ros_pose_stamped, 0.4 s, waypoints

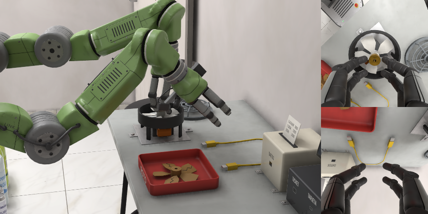R 686 -152 120, 68 6 -73, -8 100 0, 37, tips 18 -27 147, 18 27 147, -18 27 147, -18 -26 146. L 608 17 86, 0 0 -100, 67 74 0, 31, tips 19 24 146, 18 -23 146, -18 -24 147, -18 23 147. Base. Camera 211 -1291 609, 26 90 -36, 96 -28 0
right_pose: {position: {x: 0.6855, y: -0.1516, z: 0.1203}, orientation: {x: -0.036, y: 0.929, z: 0.015, w: 0.369}}
right_gripper: {position: 0.0372}
right_thumb: {thumb_x: 0.0185, thumb_y: -0.0266, thumb_z: 0.1466}
right_index: {index_x: 0.0184, index_y: 0.0266, index_z: 0.1466}
right_middle: {middle_x: -0.0184, middle_y: 0.0266, middle_z: 0.1467}
right_ring: {ring_x: -0.0184, ring_y: -0.0263, ring_z: 0.1462}
left_pose: {position: {x: 0.6084, y: 0.0170, z: 0.0859}, orientation: {x: -0.359, y: -0.933, z: 0.000, w: 0.002}}
left_gripper: {position: 0.0311}
left_thumb: {thumb_x: 0.0186, thumb_y: 0.0236, thumb_z: 0.1465}
left_index: {index_x: 0.0184, index_y: -0.0234, index_z: 0.1464}
left_middle: {middle_x: -0.0184, middle_y: -0.0235, middle_z: 0.1467}
left_ring: {ring_x: -0.0184, ring_y: 0.0235, ring_z: 0.1468}
base: {forward: 0.0000, left: 0.0000, turn_left: 0.000}

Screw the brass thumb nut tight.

right_pose: {position: {x: 0.6854, y: -0.1514, z: 0.1201}, orientation: {x: -0.036, y: 0.929, z: 0.015, w: 0.369}}
right_gripper: {position: 0.0370}
right_thumb: {thumb_x: 0.0185, thumb_y: -0.0271, thumb_z: 0.1466}
right_index: {index_x: 0.0184, index_y: 0.0265, index_z: 0.1466}
right_middle: {middle_x: -0.0184, middle_y: 0.0265, middle_z: 0.1467}
right_ring: {ring_x: -0.0184, ring_y: -0.0256, ring_z: 0.1462}
left_pose: {position: {x: 0.6121, y: 0.0326, z: 0.0850}, orientation: {x: 0.109, y: -0.994, z: 0.001, w: 0.003}}
left_thumb: {thumb_x: 0.0186, thumb_y: 0.0239, thumb_z: 0.1465}
left_index: {index_x: 0.0184, index_y: -0.0232, index_z: 0.1464}
left_middle: {middle_x: -0.0184, middle_y: -0.0230, middle_z: 0.1466}
left_ring: {ring_x: -0.0184, ring_y: 0.0230, ring_z: 0.1469}
base: {forward: -0.0001, left: 0.0000, turn_left: 0.000}
